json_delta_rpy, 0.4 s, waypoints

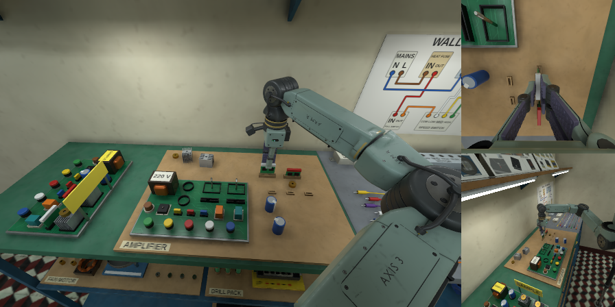R 740 -91 84, 0 0 -100, 100 0 0, 8. Base. Head 4 38. Camera 242 6 506, 79 5 -62, 7 -100 0

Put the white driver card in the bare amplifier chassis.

{"arm": {"position": {"x": -66.6, "y": 53.8, "z": 31.1}, "rotation": {"roll": 0.0, "pitch": 0.1, "yaw": 0.0}, "grip": 0.00}, "base": {"forward": 0.1, "left": 0.0, "turn_left": 0.0}}
